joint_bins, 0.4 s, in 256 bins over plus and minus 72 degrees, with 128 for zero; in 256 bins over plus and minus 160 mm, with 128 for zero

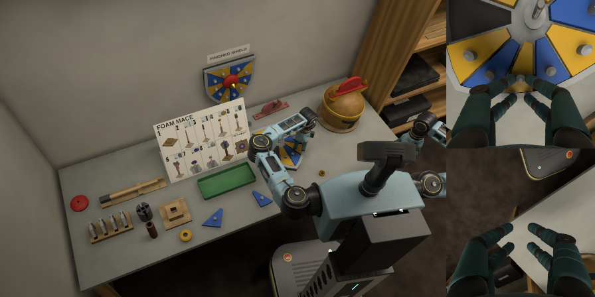R joints 115 97 -112 132 90 -94 -35, 334 -363 134, 0 0 -100, 34 94 0, 22, tips 19 -19 131, 19 19 131, -19 19 131, -19 -19 131. L joints 82 20 -95 81 -96 81 37, 500 50 39, -1 0 -100, 90 -43 -1, 12, tips 19 14 131, 19 -14 131, -19 -13 131, -19 13 131. Torso joints 618. Base. Camera -445 557 1515, 55 -8 -83, -15 -99 0

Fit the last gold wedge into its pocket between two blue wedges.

128 128 128 128 128 128 128 50 128 128 128 128 128 128 128 128 128 128 128 128 128 128 128 128 128 128 128 32 128 131 128 128 125 129 128 127 128 128 129 128 128 128 128 128
